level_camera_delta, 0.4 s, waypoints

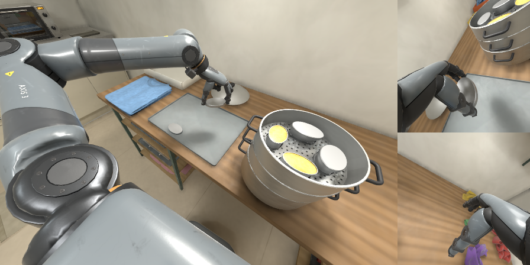R 556 194 9, 1 100 0, 82 -1 58, 96, tips 17 -13 122, 29 106 123, 6 107 125, -18 107 121. L 67 317 445, 1 100 0, -99 1 -17, 80, tips 17 1 125, 28 -95 125, 6 -95 125, -13 -42 57. Base. Camera 502, 0 76 66, 100 0 0

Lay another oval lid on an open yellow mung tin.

R500500500t500500500 L613432401500446500485t500494501i500502501m500504500r500501501 B500500500
